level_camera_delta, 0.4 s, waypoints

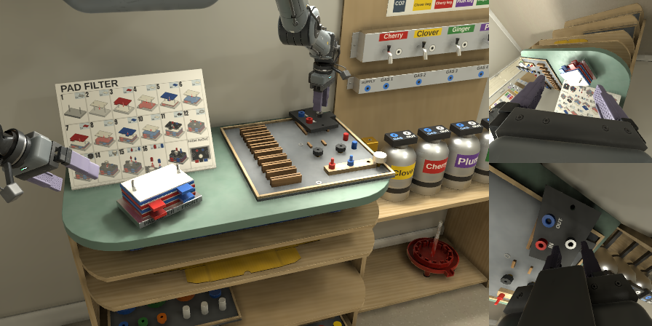R 257 660 1501, -1 100 0, 54 1 84, 40. L -347 491 779, 49 73 47, -87 43 25, 94. Base. Camera 735, -1 51 86, 100 1 0

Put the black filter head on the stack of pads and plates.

R499530500500500500500 L500500500 B500500500
